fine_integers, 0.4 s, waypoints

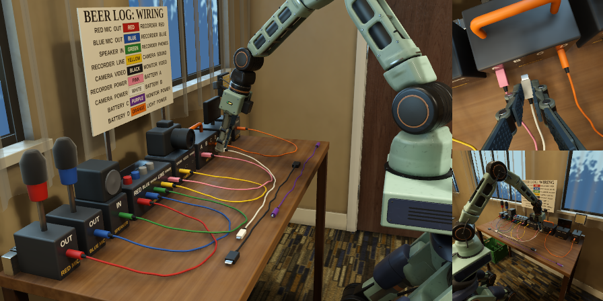R 592 -183 72, 33 -2 -94, -5 -100 0, 16. Base. Camera 87 1077 480, 35 -89 -30, -93 -35 -3
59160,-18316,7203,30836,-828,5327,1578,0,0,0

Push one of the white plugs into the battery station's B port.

60062,-17825,6554,31002,-179,5364,0,29,11,-3
